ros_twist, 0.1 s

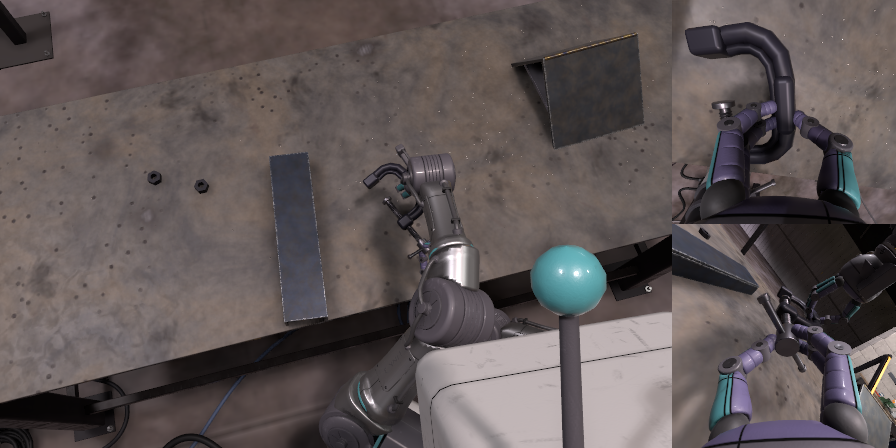R 332 220 106, 42 91 -1, 54 -24 81, 10, tips 0 -10 95, 8 11 96, -8 12 96. L 421 294 132, 29 19 -94, 84 -51 15, 10, tips 0 12 94, 8 -11 96, -8 -8 96. Camera -14 187 1051, 30 19 -93, 51 -86 -1

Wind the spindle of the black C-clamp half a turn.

right_twist: {linear: {x: 0.003, y: 0.001, z: 0.009}, angular: {x: 0.78, y: 1.73, z: -0.06}}
right_gripper: {position: 0.000}
right_thumb: {thumb_x: 0.000, thumb_y: 0.000, thumb_z: 0.000}
right_index: {index_x: 0.000, index_y: 0.000, index_z: 0.000}
right_middle: {middle_x: 0.000, middle_y: 0.000, middle_z: 0.000}
left_twist: {linear: {x: 0.000, y: 0.000, z: 0.000}, angular: {x: 0.00, y: 0.00, z: 0.00}}
left_gripper: {position: 0.000}
left_thumb: {thumb_x: 0.000, thumb_y: 0.000, thumb_z: 0.000}
left_index: {index_x: 0.000, index_y: 0.000, index_z: 0.000}
left_middle: {middle_x: 0.000, middle_y: 0.000, middle_z: 0.000}
